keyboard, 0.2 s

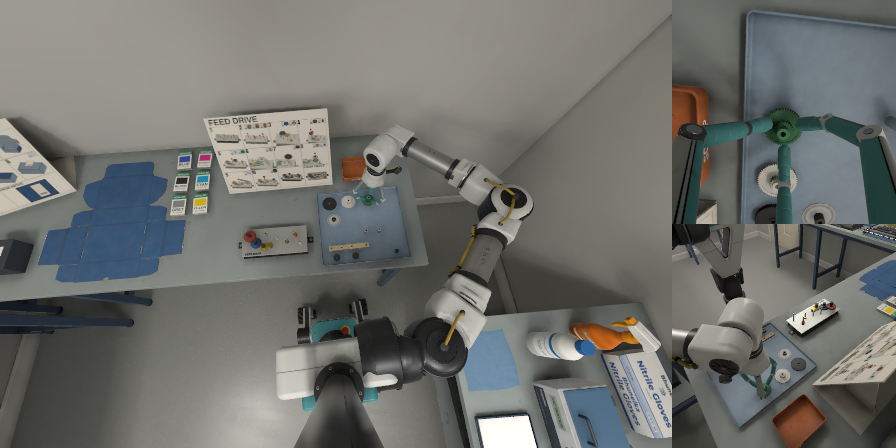R 126 958 479, 0 100 0, -31 -1 -95, 30, tips 0 -22 200, 19 11 199, -18 11 199. Base. Camera 1790, 0 93 36, 100 0 0

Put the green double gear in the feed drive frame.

> a1 f5
